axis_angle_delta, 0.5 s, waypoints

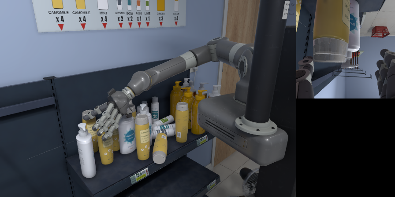R 442 459 223, -12 86 -50, -99 -13 2, 152, tips 0 -90 177, 30 92 178, 0 89 178, -30 91 178. Base. Camera -368 568 601, 86 -38 -33, -41 -91 -3

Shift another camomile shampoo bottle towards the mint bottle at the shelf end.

position: 0.2 -0.1 0.2; rotation: -0.57 -0.07 -0.82 1.7; gripper: 13.1; thumb: 0.0 1.2 -0.1; index: 0.0 -1.7 0.0; middle: 0.0 -1.5 -0.1; ring: 0.0 -1.6 0.0
base: 0.0 0.0 0.0
